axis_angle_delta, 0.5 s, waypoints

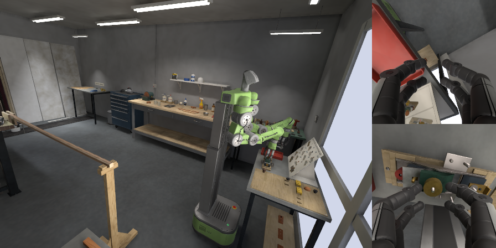R 321 141 63, -14 -3 -99, 22 -98 0, 38, tips 18 -27 146, 18 27 147, -18 27 146, -18 -27 147. L 441 475 97, 0 0 -100, 54 84 -1, 26, tips 18 21 146, 18 -21 147, -18 -21 147, -18 21 147. Base. Camera 278 -1432 766, -44 84 -32, 87 49 8

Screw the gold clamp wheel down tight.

right position: 1.0 -1.2 0.0; rotation: 0.00 0.00 1.00 57.3; gripper: 3.8; thumb: 0.0 0.0 0.0; index: 0.0 0.0 0.0; middle: 0.0 0.0 0.0; ring: 0.0 0.0 0.0
left position: 0.0 0.0 0.0; rotation: 0.98 0.13 -0.17 0.1; gripper: 2.6; thumb: 0.0 0.0 0.0; index: 0.0 0.0 0.0; middle: 0.0 0.0 0.0; ring: 0.0 0.0 0.0
base: 0.0 0.0 0.0
